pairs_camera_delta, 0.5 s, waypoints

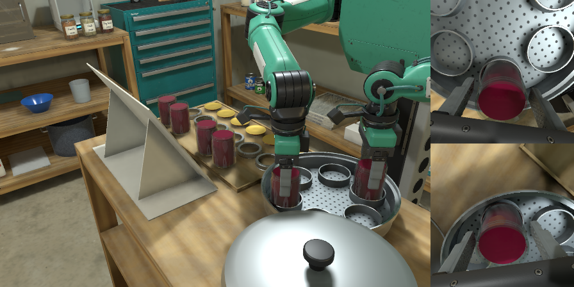R 153 77 793, 5 87 49, 15 -49 86, 79. L 342 62 800, 6 87 49, 15 -50 85, 79. Base. Camera 1326, -5 -87 -49

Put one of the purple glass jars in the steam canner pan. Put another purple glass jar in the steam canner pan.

R: position x=-1 y=-10 z=-5 | L: position x=-1 y=-10 z=-5 rotation rx=+0.0 ry=+0.0 rz=+0.1 | base forward=+0 left=+0 turn_left=+0.0
